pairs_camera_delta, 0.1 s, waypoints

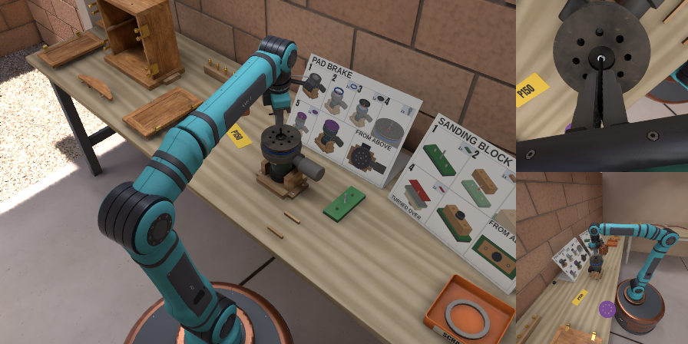R 62 -145 1307, 6 69 72, 15 71 -69, 5. Base. Camera 1084, -5 -70 -71

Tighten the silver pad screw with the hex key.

position x=+0 y=+3 z=+4 rotation rx=-0.2 ry=-1.3 rz=-1.0 grip=-4 | base forward=+0 left=+0 turn_left=+0.0
